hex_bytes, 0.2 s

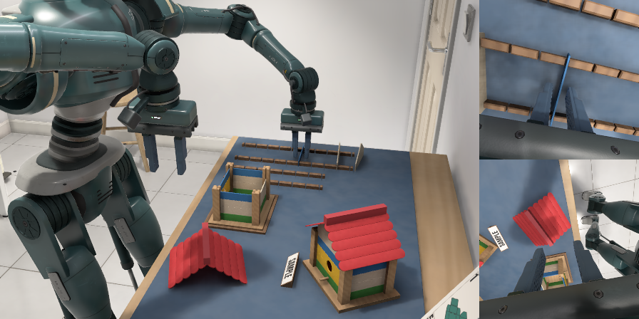R -131 430 859, 2 100 9, -97 0 23, 40. L 165 644 1359, 1 100 0, -97 1 23, 20. Base. Camera 1513, 0 44 90, 100 1 0

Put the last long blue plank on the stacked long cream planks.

800800800800800800A1E801801814800800800D19800800800
